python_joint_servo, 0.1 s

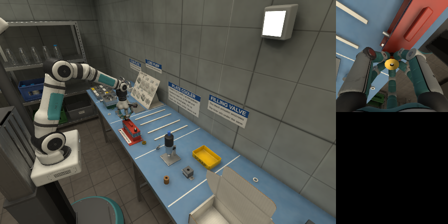R joints -31 20 106 0 54 -136, 496 267 117, 0 0 -100, -97 23 0, 25, tips 0 -21 145, 19 -7 146, 12 16 145, -12 17 146, -19 -6 146. Torso joints 644. Base. Camera 323 -829 786, 38 77 -51, 90 -44 0
arm.servo_j([-0.546, 0.341, 1.843, 0.004, 0.950, -2.369])
arm.gripper.move(0.025)
arm.move_thumb(0.000, -0.021, 0.145)
arm.move_index(0.019, -0.007, 0.146)
arm.move_middle(0.012, 0.016, 0.145)
arm.move_ring(-0.012, 0.017, 0.146)
arm.move_little(-0.019, -0.006, 0.146)
torso.move(0.644)
base.move(0.000, 0.000, 0.000)

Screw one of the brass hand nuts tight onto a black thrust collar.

arm.servo_j([-0.546, 0.341, 1.841, 0.001, 0.953, -1.913])
arm.gripper.move(0.010)
arm.move_thumb(0.000, -0.005, 0.136)
arm.move_index(-0.005, 0.002, 0.130)
arm.move_middle(-0.002, -0.003, 0.130)
arm.move_ring(0.002, -0.004, 0.130)
arm.move_little(0.006, 0.001, 0.129)
